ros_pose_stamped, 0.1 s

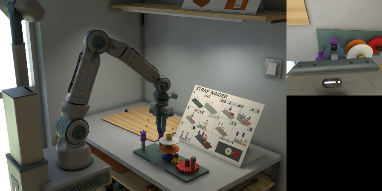R 459 -117 126, 1 0 -100, 14 -99 0, 17. Base. Camera -577 -1307 793, 59 75 -30, 79 -62 -1
pose: {position: {x: 0.4587, y: -0.1175, z: 0.1265}, orientation: {x: -0.998, y: -0.068, z: -0.004, w: 0.001}}
gripper: {position: 0.0167}
base: {forward: 0.0000, left: 0.0000, turn_left: 0.000}

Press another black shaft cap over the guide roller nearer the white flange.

pose: {position: {x: 0.4587, y: -0.1174, z: 0.1115}, orientation: {x: -0.998, y: -0.069, z: -0.001, w: 0.002}}
gripper: {position: 0.0000}
base: {forward: 0.0001, left: 0.0000, turn_left: 0.000}
